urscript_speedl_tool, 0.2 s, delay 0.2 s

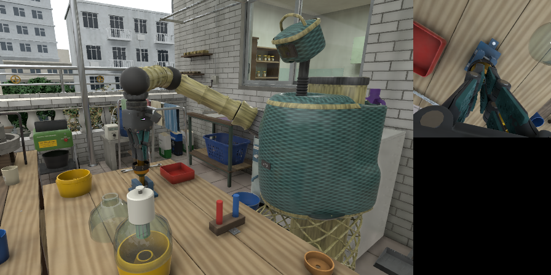R -216 246 741, 0 100 0, -64 0 -77, 6. Camera 390, 0 25 97, 100 0 0

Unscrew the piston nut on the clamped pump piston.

speedl(in_tool([0.000, 0.000, 0.000, 0.00, 0.00, -1.93]), a=5)
rq_move(255)
